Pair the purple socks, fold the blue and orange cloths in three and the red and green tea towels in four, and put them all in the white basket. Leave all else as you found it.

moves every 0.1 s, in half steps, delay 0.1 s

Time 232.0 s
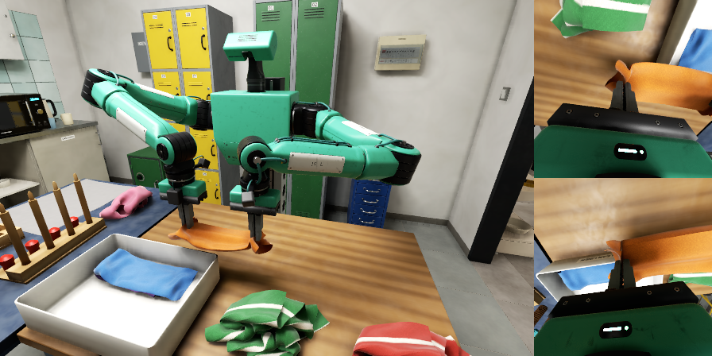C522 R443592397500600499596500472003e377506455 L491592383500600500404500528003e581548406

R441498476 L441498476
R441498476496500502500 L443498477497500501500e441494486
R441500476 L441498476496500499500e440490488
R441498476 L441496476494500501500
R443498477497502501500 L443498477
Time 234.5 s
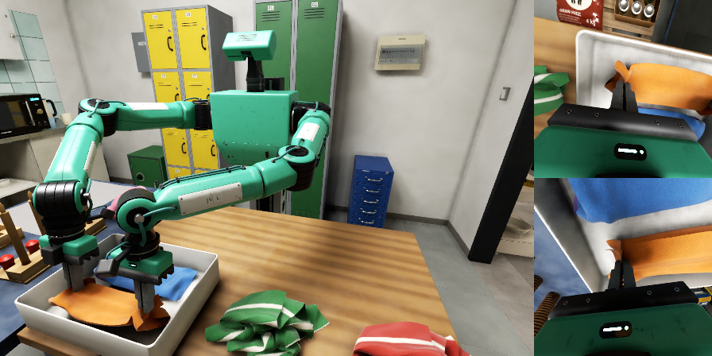C522 R388611362495599485596500472003e367527456 L436611348495599486404500528003e518551405

hold
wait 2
R502502501 L504502501
R502506501 L504508501
R502512501 L503514499
R500516500501500498500 L503516499
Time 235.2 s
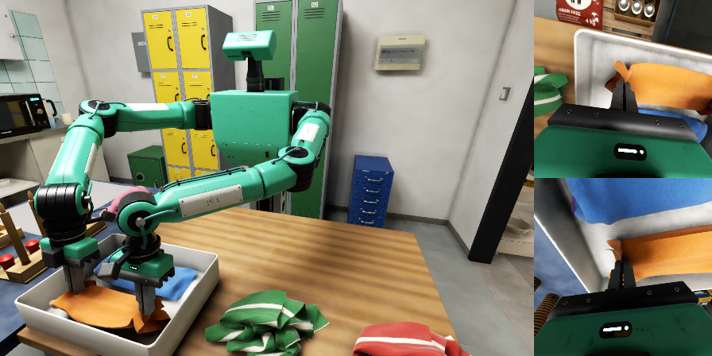C522 R389612362496599485596500472003e367528456 L436612348495599486404500528003e518552406

R500520500 L502520501501498498500
R501522498 L502522501
R502522501503500499500 L502524501501500498500
R503520502504500501500 L503522502503500499500
R503518502504500501500 L504520501504500498500
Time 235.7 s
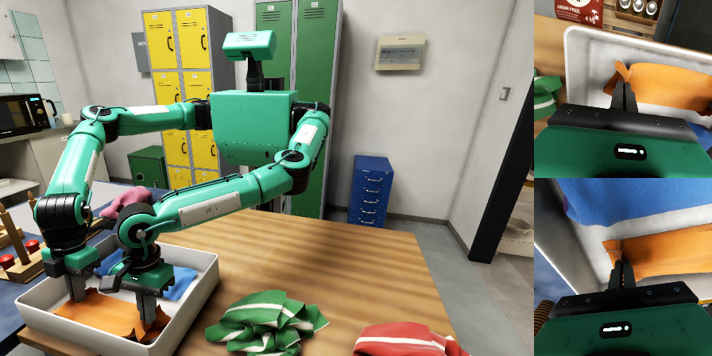C522 R388619362497599487596499472003e369532454 L435619348496599487404500528003e515556407

R502516501503500499500 L504516501
R501510503 L502512504503500499500
R501506503501500498500 L502506504
L503502502
hold
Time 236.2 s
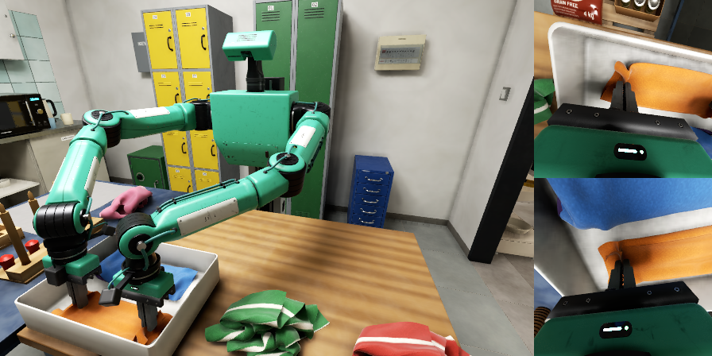C522 R388622362498599489596499472003e370535453 L435623348497599490404500528003e513557408

hold
hold
R503500502 L503500502
R503502502
Re512504494 L503500502
hold
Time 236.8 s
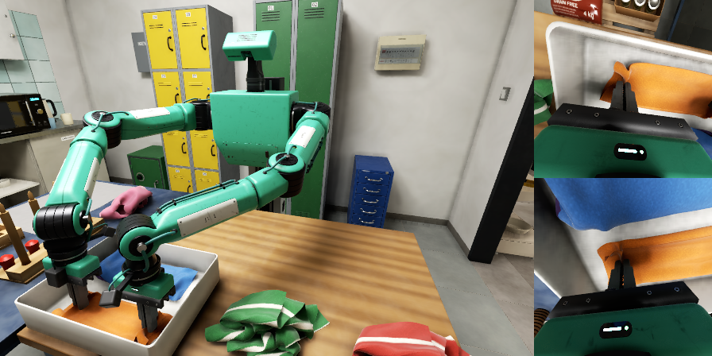C522 R388623362498599490596499472003e370535453 L435623348497599490404500528003e512557409

hold
R501498503
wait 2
R503496502 L505498503
L508498503
hold
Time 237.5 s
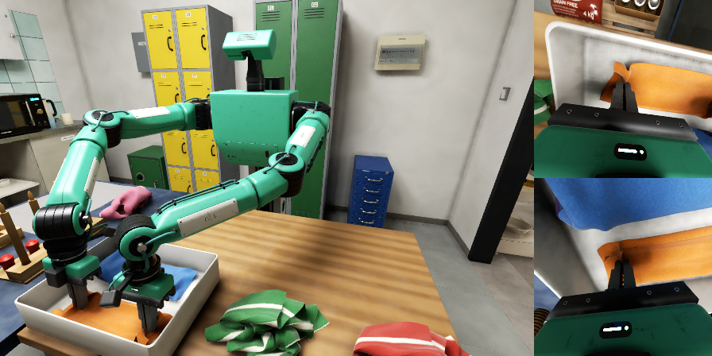C522 R388623362498599490596499472003e370535453 L435623348497599490404500528003e512557409

hold
hold
L503500502
hold
L503500502
hold
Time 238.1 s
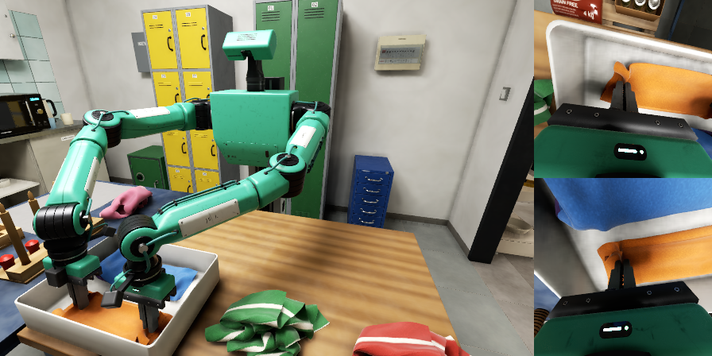C522 R389623362498599489596499472003e371535453 L436624348497599490404500528003e513557409

hold
hold
L503500502
L503502502
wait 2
L503500502
L503502502
hold
L503502502
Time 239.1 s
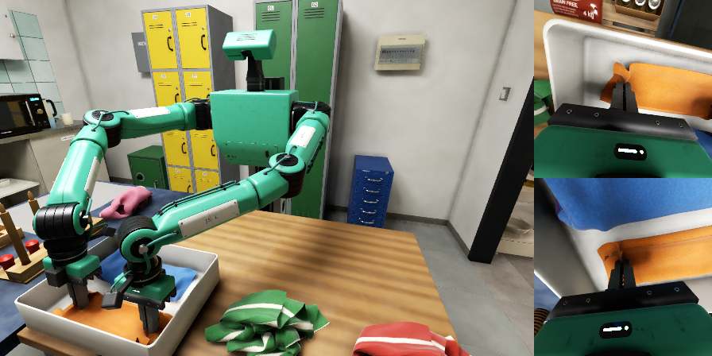C522 R389623362498599489596499472003e371535453 L436624348497599490404500528003e513558409

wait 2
R495498504502500501515 L510502500500500500515
R489498505 L516502499
L516502499
R501498503
hold
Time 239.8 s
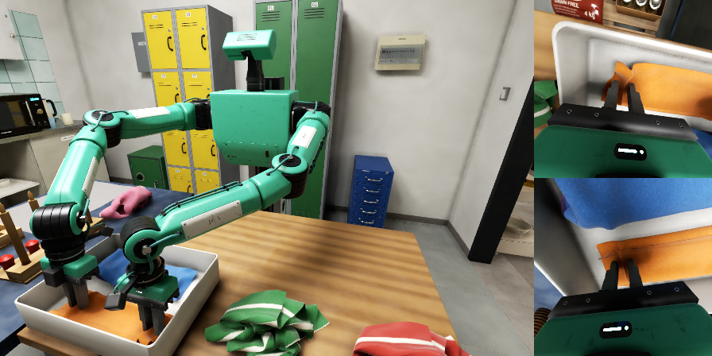C522 R387623362498599490596500472018e370535453 L437624347497599490404500528018e514558408

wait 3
R495498504500500500514 L510502500500500500514
R489498505 L516502499
R492498504
L506502502
hold
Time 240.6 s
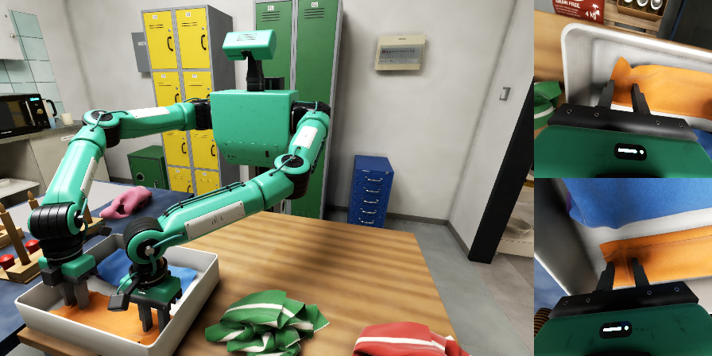C522 R385623363498599490596499472032e369535454 L439624347497599490404500528032e516558408

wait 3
R495498504499500502514 L512502501500500500515
R488498506 L516502499
L513502499
R499496502
hold
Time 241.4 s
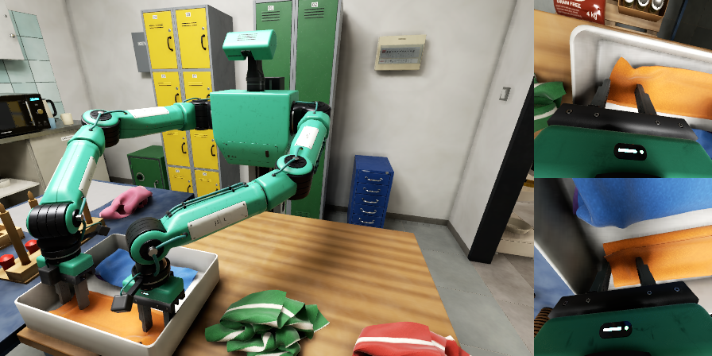C522 R384623363497599490596500472047e368535455 L441624346497599490404500528046e518558407

hold
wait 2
R502484501 L503486502
R502466501 L503470502e498484496
R502444501 L503446502e503470492
R502430504 L504430505
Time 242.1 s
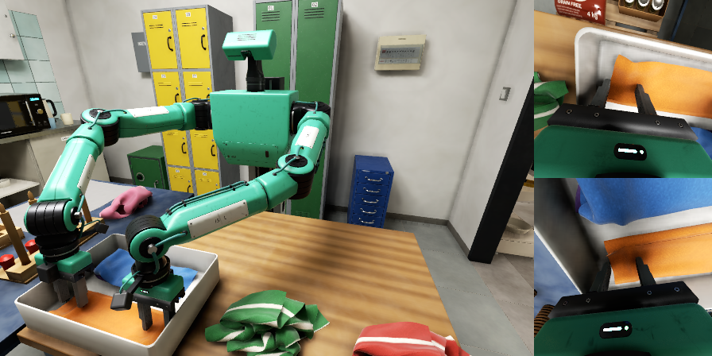C522 R384620363497599490596500472047e368533455 L441622346497599490404500528047e518557406

R506422512e495460507 L506418512497500501500
R510420517497502501500e490454515 L512416521
R519422522e489450519 L521414526497500501500
R523426530497500501500 L527420531
R528434536496504499500 L539430532496500502500
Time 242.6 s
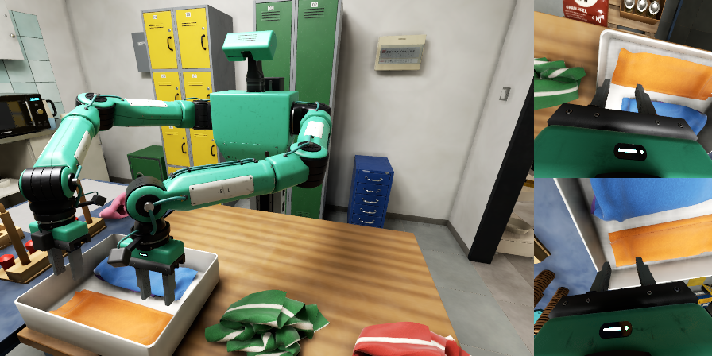C522 R385601366497599488596500472047e364521460 L443602349497599488404501528047e527547403

R534440543495510497500 L551440528493498503500
R537452545497518493500 L568456520493494503500
R538462543497524491500 L581468512493492503500e585486493
R537474538497526491500 L588476507492492502500e589490498
R534480535497524491500 L589480505493494500500e585496503
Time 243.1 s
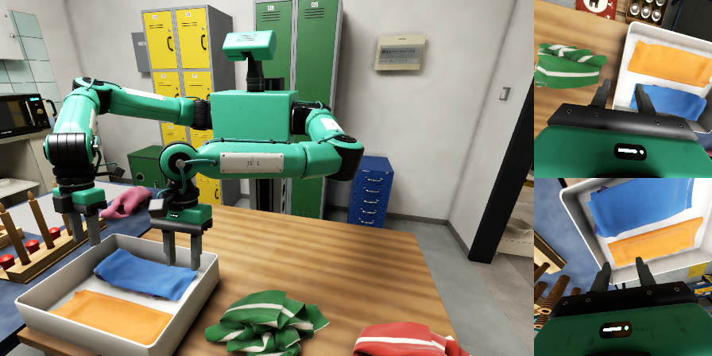C522 R394587376499599484592494460047e358510468 L458588355496598482403500524047e547542400

R533482533496522492500 L589484505494494501500e585498507
R531484533496520492500 L591486505494494501500
R530484530497520493500 L591488505494494501500
R530486530497520493500 L591490502494494501500
R530486530496520492500 L589490501494494501500
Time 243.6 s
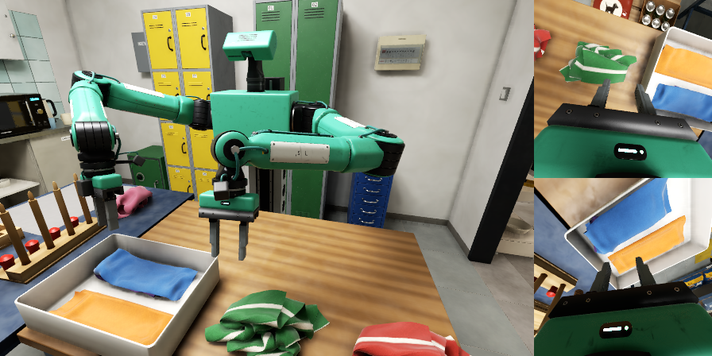C522 R402582385503598480581486443047e355506474 L481583356496597475402501519047e571541402

R530488530497518491500 L589490501494494501500
R532488532497518491500 L591492502493494500500
R532488532497520493500e502484508 L592494500493494500500e575496532
R533486533497522491500e502484508 L590496499492494502500e573496535
R536486532497522486500 L589496498494494501500e567498537
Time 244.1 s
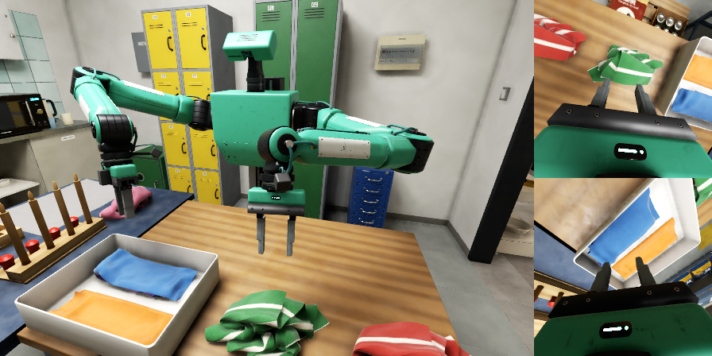C522 R410580392506597476568479430047e353502478 L505581356497595468401501513047e593541410

R535486534501522481500 L584496497496494499500
R536488532501522477500 L581498495496496499500
R536486532503522475500 L581500495497496498500
R538486533502520472500 L582500493498496499500
R541486533502520472500 L582498491498496499500
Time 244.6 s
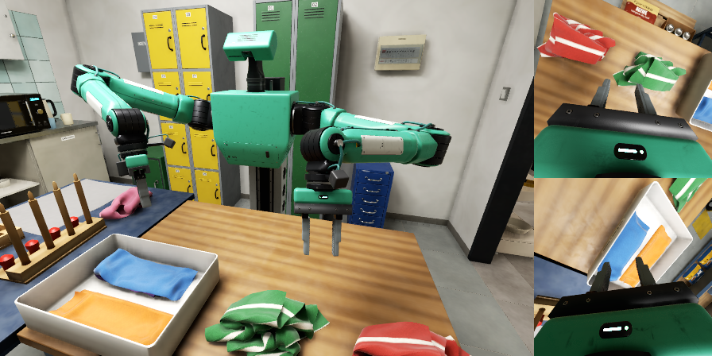C522 R420576401517595474547469418047e350502483 L528581355498593464400501509047e610541421

R539486532502522472500 L581498488496496499500
R537486531503520475500e489504516 L578500488e540494537
R537488531503520475500e489504516 L580502487497496498500e536492537
R539488532502520472500e489508516 L578502486497496498500
R537488531502522472500 L577504483497496498500
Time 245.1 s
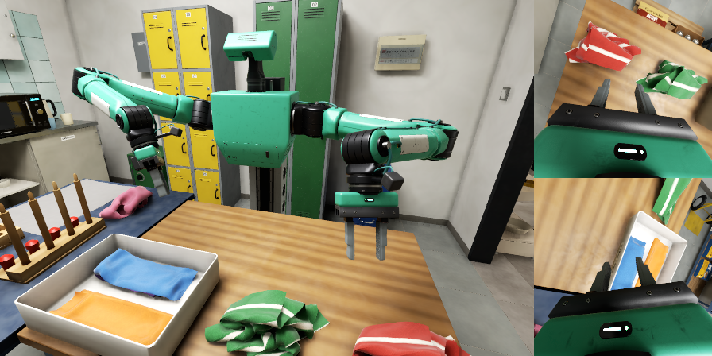C522 R430573408534589471522462410047e346503488 L550582351500592461400502505047e622540432

R537488531501522474500 L577506483497496498500
R538488529503520475500 L573506482496496499500
R532490524501518477500 L565506484
R525492520501514481500 L553504486497498498500
R520494516500510486500 L538504490
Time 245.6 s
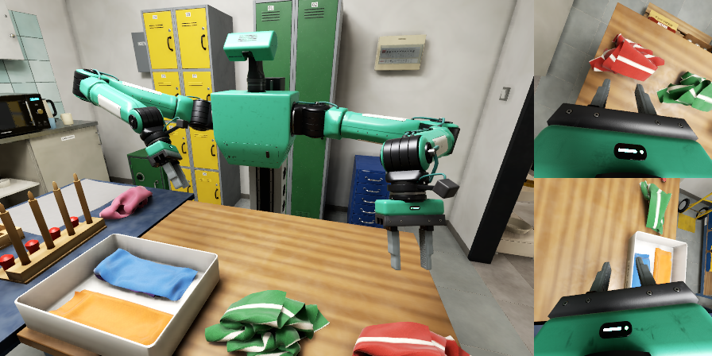C522 R441570416549579464494462408047e343505493 L571584346502591459400503502047e630541441

R514496512501508488500 L526502494498498499500
R507496507 L514500497
R501498506
hold
hold
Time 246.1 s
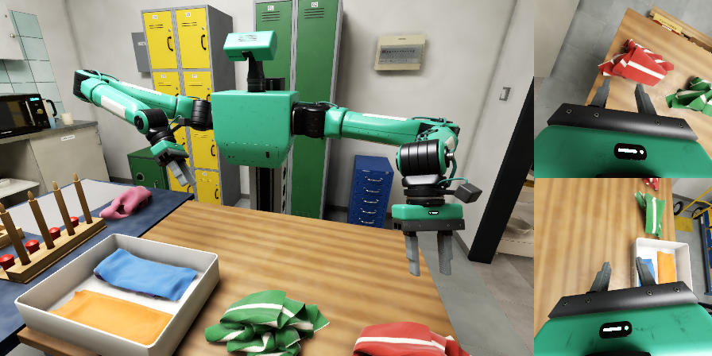C522 R444570418552576462487463408047e343505493 L576585344503591458400504501047e630541442

hold
hold
L498496503
R496500502 L495496504
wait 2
L499498502
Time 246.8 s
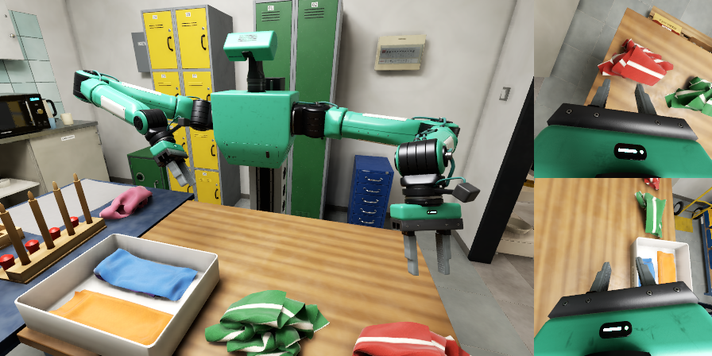C522 R443570418552576462487463408047e343505494 L575585344503591458400504501047e630541442

hold
L501500503499500502490
L507502505498500506500
L514506507498498513500
L522510510496496519500
L529514510496496524500
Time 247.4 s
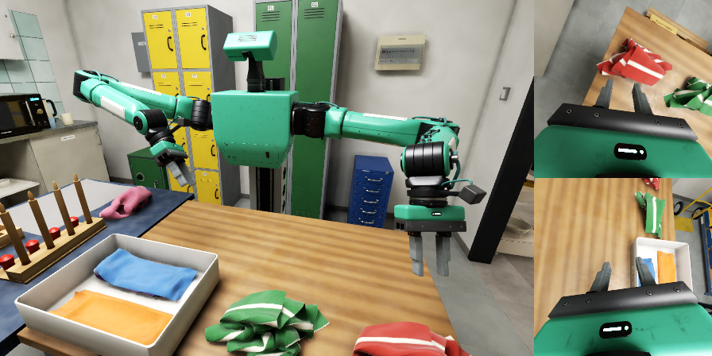C522 R443570418552576462487463408047e343505494 L578587345496590457400495500037e633541447

L529518510495496528500
L530518509496496531500
L528518509496496531500
L526516508496496531500
L523516506494496530500
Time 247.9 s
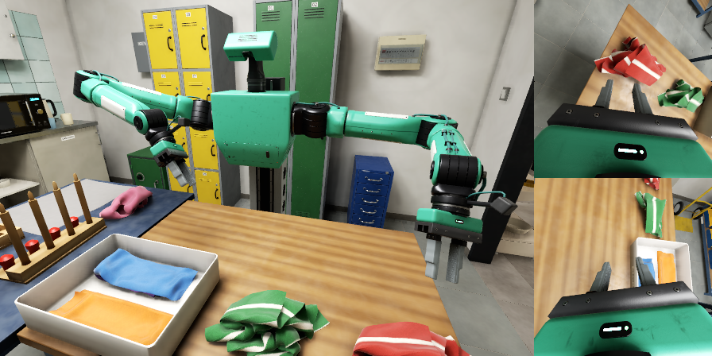C522 R443570418552576462487463408047e343505494 L585591347476585453404471497037e639540456

L521514505494496530500
L517514504496496531500
L512512504496496531500
L506512502498498530500
L503512502501500530500
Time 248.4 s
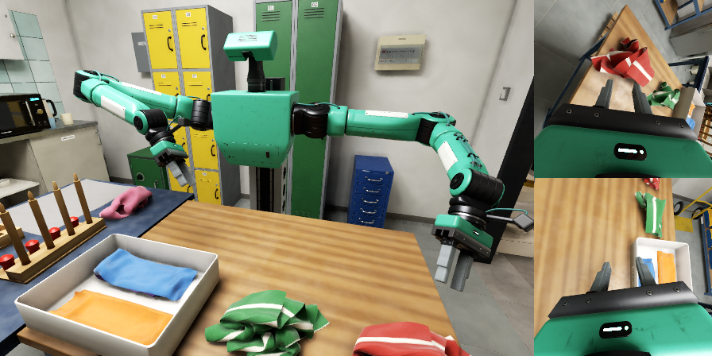C522 R443570418552576462487463408047e343505494 L590596348456573448416446495037e642539464

L502512501504502529500
L500510500507502529500
L498510499508504530500
L498508496508504530500
L498508496507504532500
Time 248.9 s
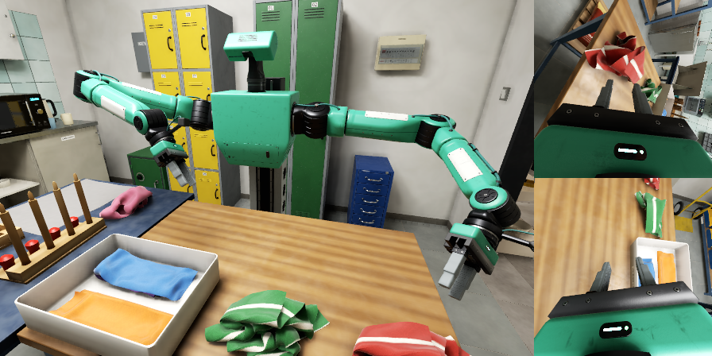C522 R443570418552576462487463408047e343505494 L591600347436561453434425492037e641540463

L497506493507504532500
L497508493508504530500
L496506492507506529500
L496504492506506526500e481538475
L494506491506504523500e480554479
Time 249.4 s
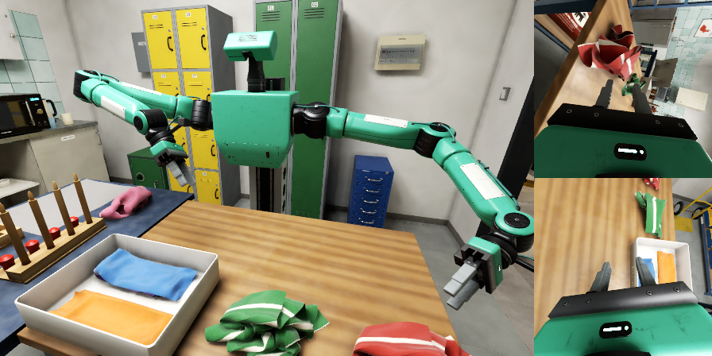C522 R443570418552576462487463408047e342505494 L590602344418542460459409489037e637548455

L487514491506502519500e479556481
L477518487504502512500e478548480
L469514486500500507500e481536482
L466510489e485530487
L473504493500500500500e488522489
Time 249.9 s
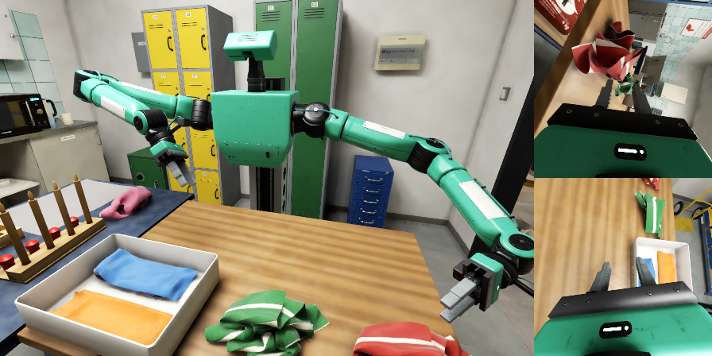C522 R443570418552576462487463408047e342505494 L586606341414534462469406487037e633558451

L481504496e490518490
L489500498e492516497
Le495508497
L498498503
hold
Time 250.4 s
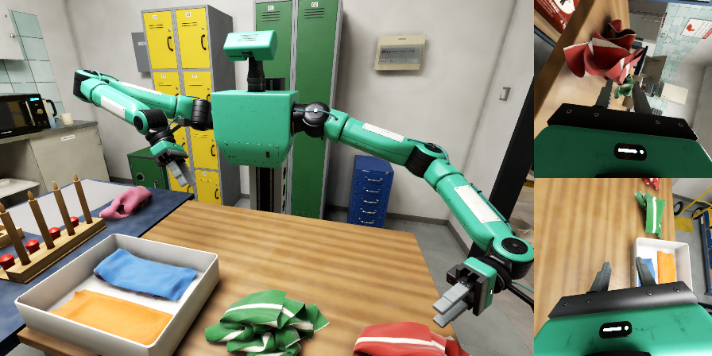C522 R443570418552576462487463408047e343505493 L582608340414534462469406486037e632562450

hold
L494498501
L490500500
L484502499e492516494
L481502496e489522495
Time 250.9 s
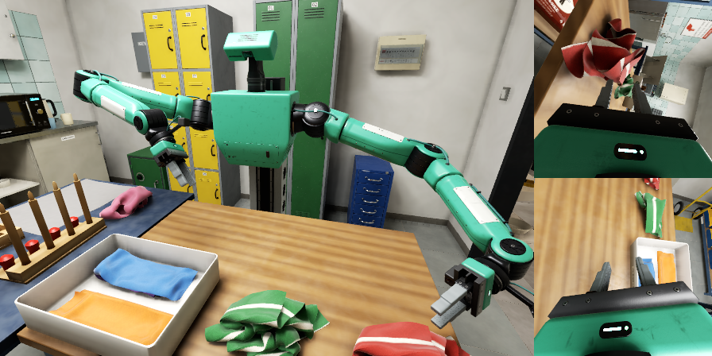C522 R443570418552576462487463408047e343505494 L581608339414534462469406486037e631562450

L476506496e487524491
L475506495e487520491
L476506493e485520490
L476506493e485520487
L477506494e485520490
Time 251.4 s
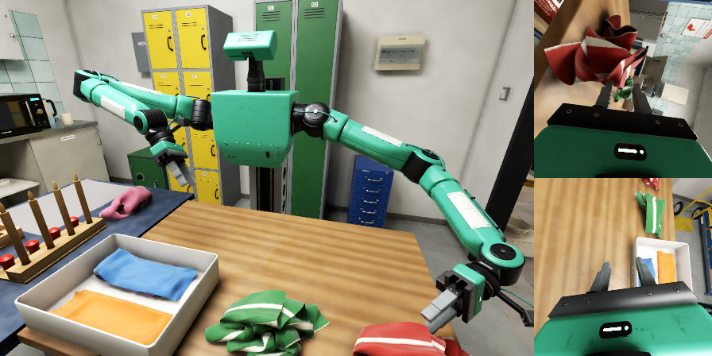C522 R443570418552576462487463408047e343505493 L574610337414534462469406486037e628568448

L482504495e485520490
L486502495e487516494
L489502498e488516492
Le492512494
hold
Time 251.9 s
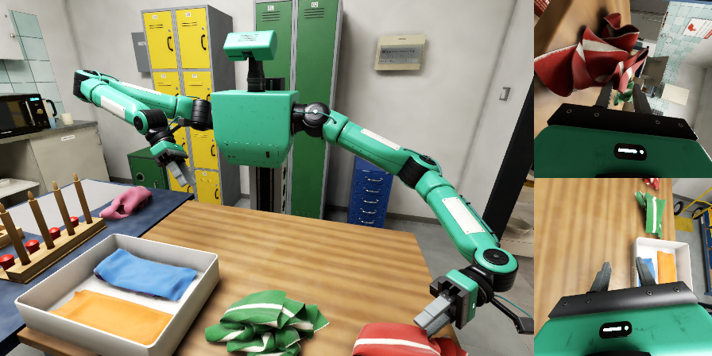C522 R443570418552576462487463408047e343505493 L571612335414534462469406486037e626571447

hold
hold
L499502502500500500480
L501508503
Le493514500
hold
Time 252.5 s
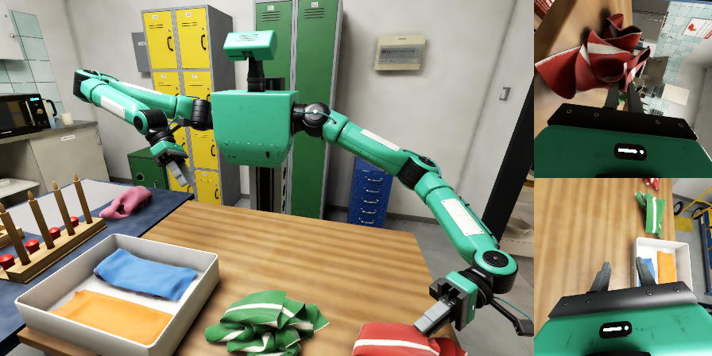C522 R443570418552576462487463408047e343505493 L572613335414534462469406486017e626572447

hold
hold
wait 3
L501500503500500500492
L502502504500500500492
L501502503500500500495e493512500
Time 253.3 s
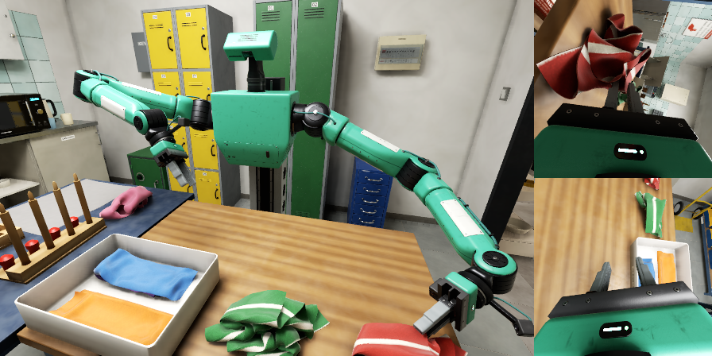C522 R443570418552576462487463408047e343505493 L572613336414534462469406486011e625573447

hold
hold
hold
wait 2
L504488505498500499500
L510476507498502496500
